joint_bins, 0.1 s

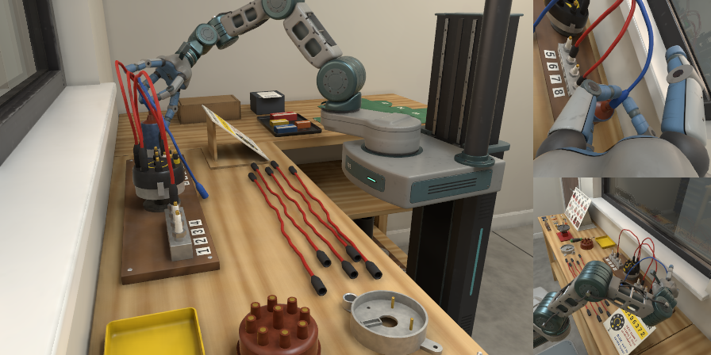R joints 64 -18 33 90 -65 21 55, 642 -257 1053, 70 49 -51, 58 -81 2, 9, tips 0 -14 156, 97 0 156, 0 14 156, -98 0 155. Torso joints 574. Base. Camera 755 963 1283, -32 -88 -36, -94 34 -2

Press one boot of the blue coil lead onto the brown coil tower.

127 128 126 128 131 132 129 0 128 128 128 128 128 128 128 128 128 128 128 128 128 128 128 128
